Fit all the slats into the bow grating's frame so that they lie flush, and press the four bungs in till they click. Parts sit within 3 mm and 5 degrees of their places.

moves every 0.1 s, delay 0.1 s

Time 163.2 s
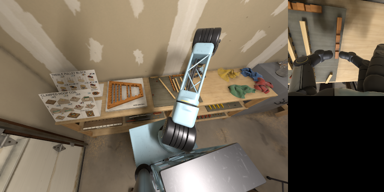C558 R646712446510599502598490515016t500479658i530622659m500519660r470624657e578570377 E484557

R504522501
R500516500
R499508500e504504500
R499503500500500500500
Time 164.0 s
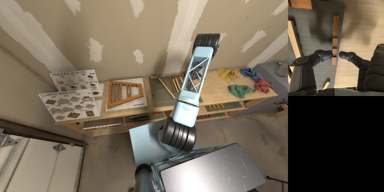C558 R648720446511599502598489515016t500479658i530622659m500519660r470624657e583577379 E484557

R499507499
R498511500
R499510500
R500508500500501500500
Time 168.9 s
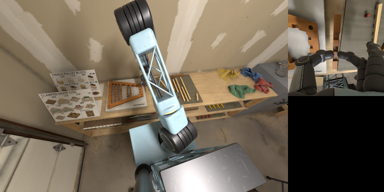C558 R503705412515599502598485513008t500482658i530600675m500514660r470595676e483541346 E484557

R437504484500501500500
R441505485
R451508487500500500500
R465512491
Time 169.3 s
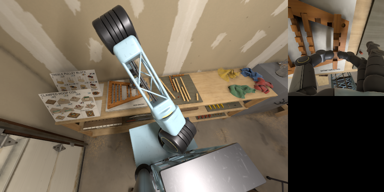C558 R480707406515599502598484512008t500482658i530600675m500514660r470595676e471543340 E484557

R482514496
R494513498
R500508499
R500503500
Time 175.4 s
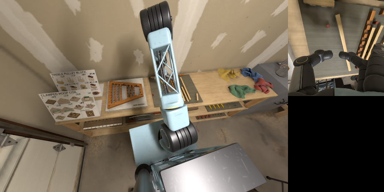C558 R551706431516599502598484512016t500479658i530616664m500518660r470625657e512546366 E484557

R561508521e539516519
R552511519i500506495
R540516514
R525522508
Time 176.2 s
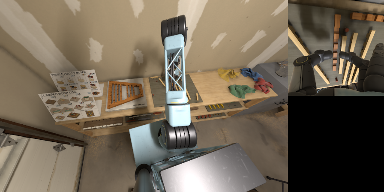C558 R583718442517599501598483511016t500479658i530620661m500518660r470625657e534560379 E484557

hold
hold
hold
hold
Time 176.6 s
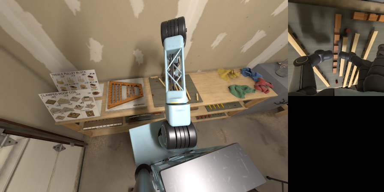C558 R583720442517598501598483511016t500479658i530624657m500518660r470625657e534561380 E484557

R500503501
R501507502
R502510502501500500500
R502511501
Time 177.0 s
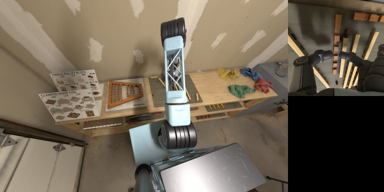C558 R583722443517598502598483511016t500479658i530624657m500518660r470625657e534562381 E484557

R501509500
R499506500
R497503500
R495501499
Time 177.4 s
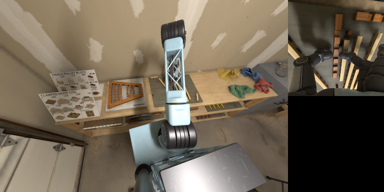C558 R584725443517598502598482511016t500479658i530624657m500518660r470625657e535565382 E484557

R494501499500501502500
R495500499499501505500
R498500499
hold
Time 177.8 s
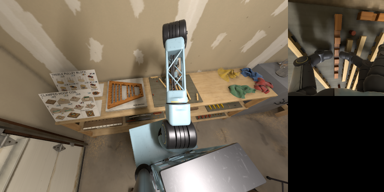C558 R582726442514599501599486510016t500479658i530624657m500519660r470625657e537565382 E484557

hold
Rt500502500m500499500
Rt500505500m500495500
hold
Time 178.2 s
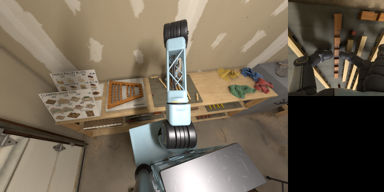C558 R581726442513599501599487510015t500480658i530624657m500518660r470625657e538564382 E484557

Rt500505500m500495500
Rt500504500m500501500
Rt500500499i500500501m500498499r500499501
Rt500501498i500495504m500494497r500495504
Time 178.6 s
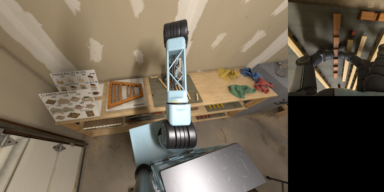C558 R581726442513599501599487510009t500484659i530624657m500516661r470625657e538564382 E484557

Rt500502497i500493506m500491495r500493506
Ri500490508r500492506
Rt500505497i500493505m500492496r500492506
Ri500495503r500492506
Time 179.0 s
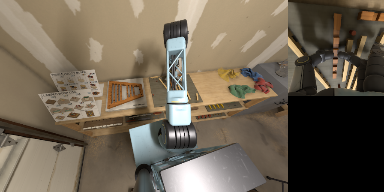C558 R581726442513599501599487510009t500482658i530613667m500514660r470617663e538564382 E484557

Ri500498501r500492505
Ri500501499r500492505
R500498500i500503498r500492505
R500492500r500492505
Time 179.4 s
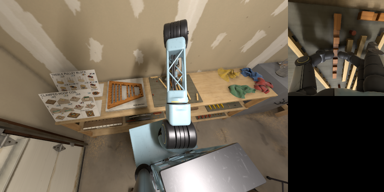C558 R581726442513599501599487510009t500482658i530603673m500514660r470608669e538564382 E484557

R500484500r500492505
R498472500r500491504
R495465499
R484464496r500495502
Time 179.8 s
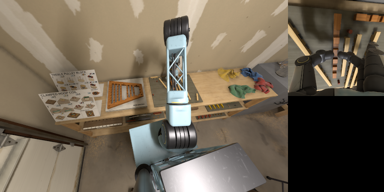C558 R581717442513599502599487510009t500482658i530604673m500514660r470598675e537560379 E484557

R469469492
R452480487499499500500
R440489484
R435494483
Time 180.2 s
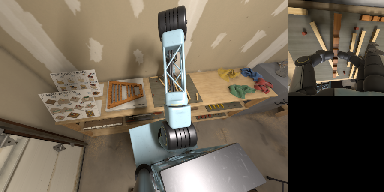C558 R566706439513599502599487511009t500482658i530604673m500514660r470595676e528550372 E484557

R434495483500500499500
R434496482
R434497482
R434497483
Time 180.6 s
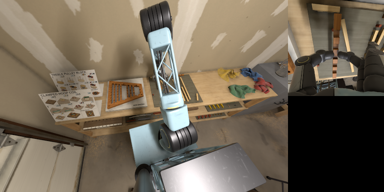C558 R539705432514599502598486511009t500482658i530604673m500514660r470595676e510545364 E484557

R434497483499499500500
R434498482499499499500
R435499482e463499479
R435501482
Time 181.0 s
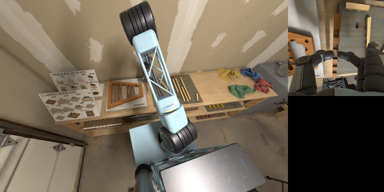C558 R511704425515599502598485511009t500482658i530604673m500514660r470595676e492543355 E484557

R435501483
R434503483500500500500
R434503483
R435505482500499500500
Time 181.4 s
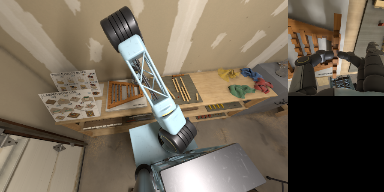C558 R484704418515599502598485511009t500482658i530604673m500514660r470595676e477545347 E484557

R436506482
R436506483500499500500
R439506484
R450509486500500500500
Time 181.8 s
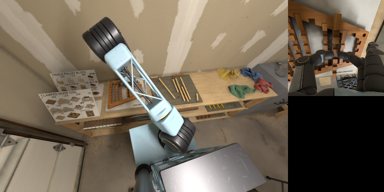C558 R457707411516599502598484512009t500482658i530604673m500514660r470595676e463549338 E484557

R463511490500500500500
R480514495
R493513499
R500509500
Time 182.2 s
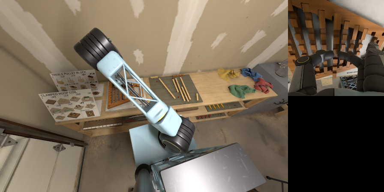C558 R443712408516599502598484512009t500482658i530604673m500514660r470595676e454556333 E484557

hold
hold
R500499500
hold
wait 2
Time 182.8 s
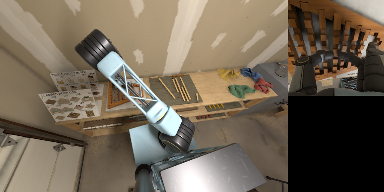C558 R443713408516599502598484512009t500482658i530604673m500514660r470595676e453557334 E484557

R500501500500500499500
R500502500500500498500
R499503499500500497500
R500503499
R501503500
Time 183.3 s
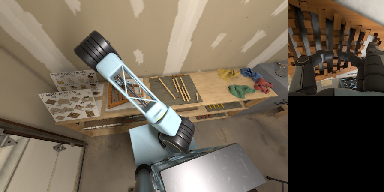C558 R443714408518598502598482512009t500482658i530604673m500514660r470595676e451559333 E484557

R501503501
R500503501
R498502500
R498502500
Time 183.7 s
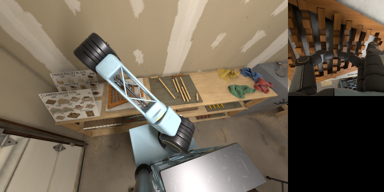C558 R443715408519598502597481512009t500482658i530604673m500514660r470595676e450560334 E484557

R500503500500500502500
R501504500
R502504501500500503500
R501504500499500503500
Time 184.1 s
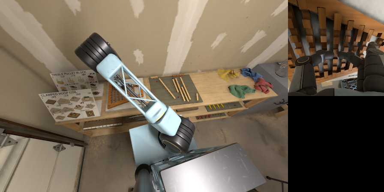C558 R443717408517599502598483512009t500482658i530604673m500514660r470595676e451560335 E484557

R501504500499500503500
R502503500
R501502500
hold
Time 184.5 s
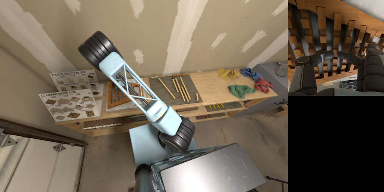C558 R443718408514599502598486512009t500482658i530604673m500514660r470595676e453560337 E484557

hold
hold
Rt500502499i500502499m500496498
Rt500500499i500501500m500499500
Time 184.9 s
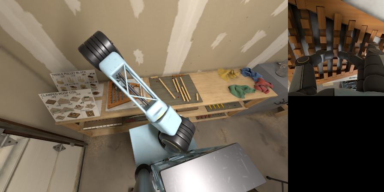C558 R443719408514599501598486512009t500483658i530604673m500514660r470595676e453560337 E484557

Rt500499500m500501500
Rt500499500
Rt500498500m500502500
Ri500502499m500503500r500502499
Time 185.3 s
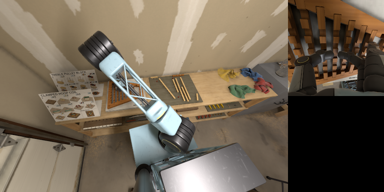C558 R443719408514599501598486512010t500482658i530604673m500515660r470595676e453560337 E484557

Rt500497500
hold
R500496500
R500488500t500498501
R507480500500499500500t500500501i500506496r500510495
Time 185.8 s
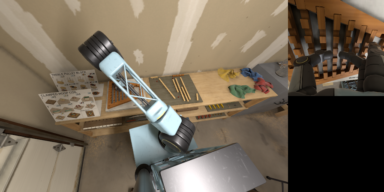C558 R443718408514599501598486512015t500479657i530606672m500518660r470596675e453559337 E484557

R519474499500497500500i500510493r500519489
R536476500500494501500t500498500i500508494m500504500r500520488
R554484500499490501500t500494500i500507495m500507500r500518488
R565492502498485500500t500493500i500507494m500507500r500511492
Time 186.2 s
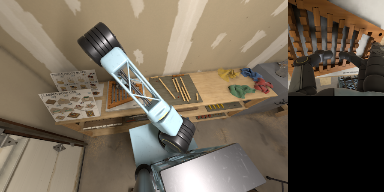C558 R453708407513599502597487519018t500478658i530613666m500519660r470614665e464548337 E484557

R568495504498481500500i500509492m500505500r500507494
R566495507499477500500i500508493r500503497
R563495509499475500500r500504496
R559497511499474500500r500503497
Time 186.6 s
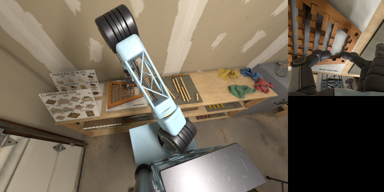C558 R478706409512599504590488542029t500473658i530621660m500525660r470621661e477541343 E484557

R553498512499473500500e550490521
R549499513499473500500r500503497e549492519
R546499514499473500500r500503497e547495517
R543499514499473500500r500503497e545496516
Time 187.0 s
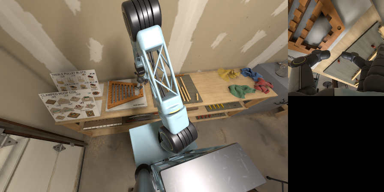C558 R500705413510599507567488574030t500472658i530624657m500525660r470619662e498537351 E484557

R541499515499473499500e546497514
R541499515500473499500r500506495e546499513
R541500515500472500500e547500511
R540500514499472500500r500508493e544501509
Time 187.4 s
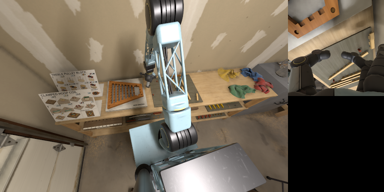C558 R518705419508599509532489594030t500472658i530624657m500525660r470618662e517536357 E484557

R540500515499473500500r500503497e539503508
R540500515500472500500e535503507
R541499516500472500500e535503506
R541500515500472499500e535505505
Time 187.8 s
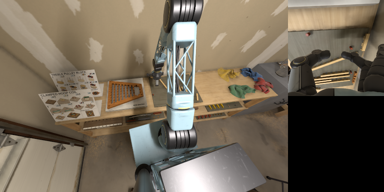C558 R534705425504599510492490599030t500472658i530624657m500525660r470624657e534536360 E484557

R540500515500472499500e540506504
R540500515500472499500e546507502
R541500515500472500500e550509501
R542500516501472500500e552511499
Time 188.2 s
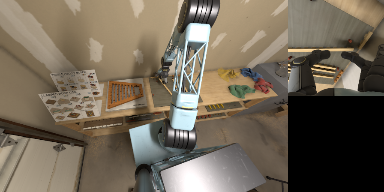C558 R551705431502599511453491588030t500472658i530624657m500525660r470624657e550539362 E484557

R542499516501472500500e553512497
R543500517501471499500e554515497
R546500519501470499500e554519496
R549501521501470500500
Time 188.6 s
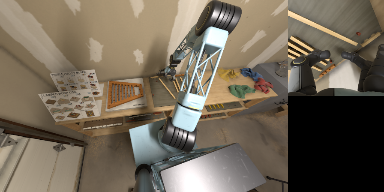C558 R568705438498599511421492561030t500472658i530624657m500525660r470624657e572544361 E484557

R553502526501470500500
R558502530502470499500
R559503534502473499500
R558504537502478500500
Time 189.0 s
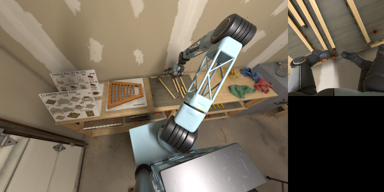C558 R590706448494599510403492521030t500472658i530624657m500525660r470624657e595556359 E484557

R555505539501484500500
R552507539501488499500
R544510535502491499500
R535515528502493499500
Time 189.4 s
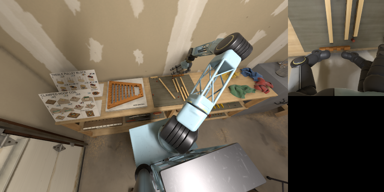C558 R614708464492599509400492495030t500472658i530624657m500525660r470624657e609575362 E484557

R523521519501496499500
R511526511501498499500
R503523504
R500516501
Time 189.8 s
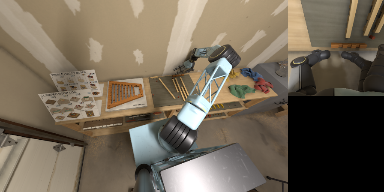C558 R625716472491599509401492488030t500472658i530624657m500525660r470624657e612591367 E484557

R499507500
R498503500
hold
hold
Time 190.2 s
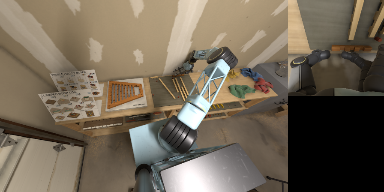C558 R625720472492599509401493488030t500472658i530624657m500525660r470624657e612593368 E484557

hold
hold
R499504500
R499508500
R499512500
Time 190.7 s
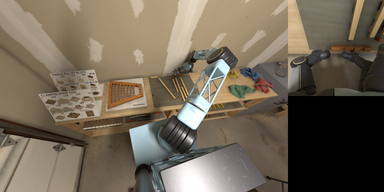C558 R625721472492599510401493488030t500472658i530624657m500525660r470624657e612593368 E484557

R499512500500501500500
R500509500
R500506501
hold
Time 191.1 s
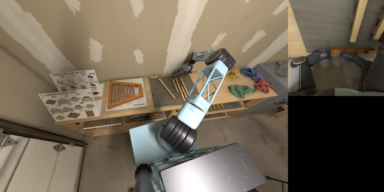C558 R625726472492599510401493489030t500472658i530624657m500525660r470624657e612597369 E484557

hold
Rt500502500m500498500
R500500499t500505500m500495500
Rt500505500
Rt500504500m500495500
